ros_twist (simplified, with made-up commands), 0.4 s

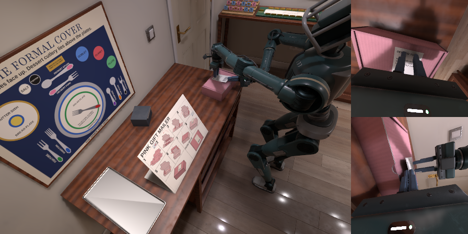R 489 -22 92, 94 25 -23, 23 0 97, 0. L 592 -20 93, 0 0 -100, 1 -100 0, 20. Base. Camera 78 1002 978, 45 -47 -76, -80 -59 -11

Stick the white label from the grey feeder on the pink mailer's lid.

right_twist: {linear: {x: 0.000, y: 0.000, z: 0.010}, angular: {x: 0.00, y: 0.00, z: 0.00}}
right_gripper: {position: 0.013}
left_twist: {linear: {x: 0.000, y: 0.000, z: -0.020}, angular: {x: 0.00, y: 0.00, z: 0.00}}
left_gripper: {position: 0.020}
cmd_vel: {linear: {x: 0.000, y: 0.000}, angular: {z: 0.000}}
